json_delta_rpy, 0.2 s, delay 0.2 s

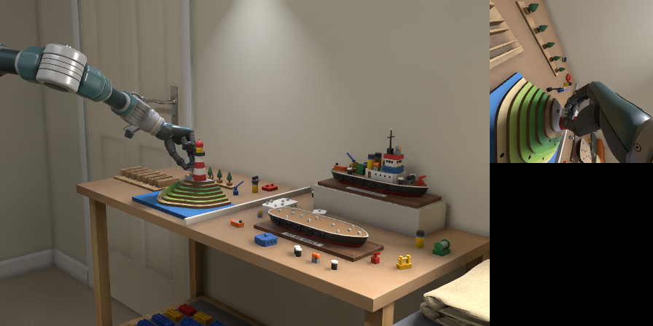R 474 -583 906, -5 -57 -82, 97 -23 9, 16, tips 15 29 124, 24 59 126, 7 61 125, -10 43 56, -22 41 51. Base. Camera -860 -1632 1279, 82 53 -21, 54 -84 0

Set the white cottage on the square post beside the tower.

{"arm": {"position": {"x": 1.9, "y": -1.2, "z": -2.5}, "rotation": {"roll": -0.3, "pitch": -1.6, "yaw": -1.1}, "grip": 0.01}}
